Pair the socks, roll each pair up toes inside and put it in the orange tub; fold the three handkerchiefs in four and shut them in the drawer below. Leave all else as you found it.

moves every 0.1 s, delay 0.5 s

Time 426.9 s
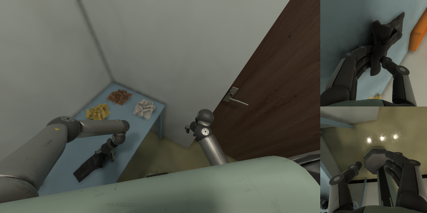C555 R557684325500600500585500448057t500462645i523536647m500536647r477536647e576638240 L403711300434572476433430475012t500520646i523492647m500490648r477492647e415601296 E491554

L500500499t500482494i500508496m500508495r500506496
hold
L500500499r500505498
hold
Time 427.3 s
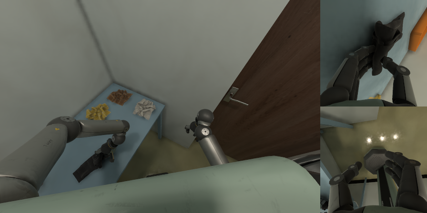C555 R557684325500600500585500448057t500462645i523536647m500536647r477536647e576638240 L403711300434572476433430475011t500522647i523496648m500494649r477496648e415601296 E491554

L500500498
hold
L500500499
hold
L500500499
hold
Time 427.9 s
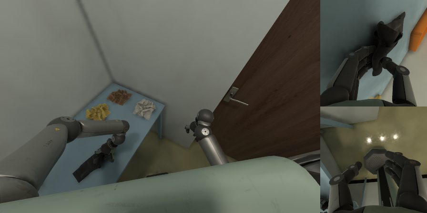C555 R557684325500600500585500448057t500462645i523536647m500536647r477536647e576638240 L403711300434572476433430475010t500520646i523497647m500492648r477497646e415601295 E491554

L500500499
hold
L500500499
hold
L500500499
hold
hold
L499500499
hold
hold
L500500499
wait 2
L499498499501499497500
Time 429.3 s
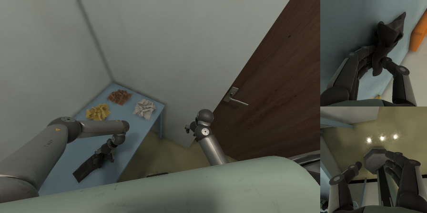C555 R557684325500600500585500448057t500462645i523536647m500536647r477536647e576638240 L402712300434572476433430475010t500520646i523497647m500493648r477497646e415602295 E491554

L499496499502499494500e483487501
L498493499504499491500e473482499
L498492499505498489500e465479494
L497491498505498487500
L497490498505498486500
L497491498506497486500
L497491498506497486500
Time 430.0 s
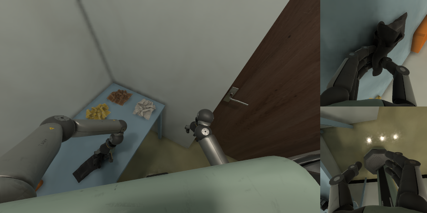C555 R557684325500600500585500448057t500462645i523536647m500536647r477536647e576638240 L403711300439576477429435473010t500520646i523497647m500492648r477497646e411599295 E491554

L497492497506497486500
L496493497507496486500
L496493496507495486500
L495493495507495487500
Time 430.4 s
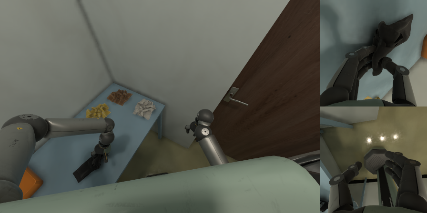C555 R557684325500600500585500448057t500462645i523536647m500536647r477536647e576638240 L402707300456588482419452466010t500520646i523497647m500492648r477497646e395590291 E491554

L495494495507496487500
L495494495507496487500
L495495494507495487500
L494496494507495486500
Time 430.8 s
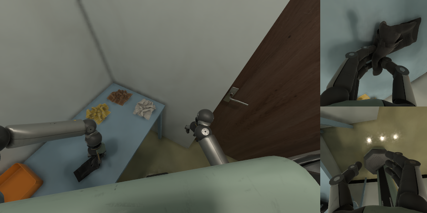C555 R557684325500600500585500448057t500462645i523536647m500536647r477536647e576638240 L401705299476597489413474458010t500519646i523497647m500491648r477497646e378582279 E491554

L495497494508496487500
L495497494509495488500
L495498493509494488500
L495498494509494488500
